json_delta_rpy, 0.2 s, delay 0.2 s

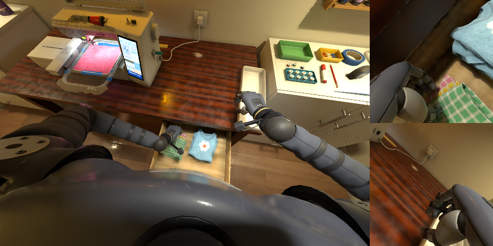R 453 -162 327, 37 11 -92, 88 27 39, 23, tips 15 28 124, 21 66 125, 4 66 125, -12 66 122, -28 68 109. L 356 103 43, 9 -3 -100, -94 32 -9, 28, tips 15 -25 124, 21 -68 125, 4 -68 125, -12 -69 122, -28 -70 109. Base. Camera 110 11 802, 41 8 -91, 19 -98 0

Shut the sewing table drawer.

{"right": {"grip": 0.23}, "left": {"position": {"x": -2.0, "y": 0.6, "z": 4.9}, "grip": 0.29}}
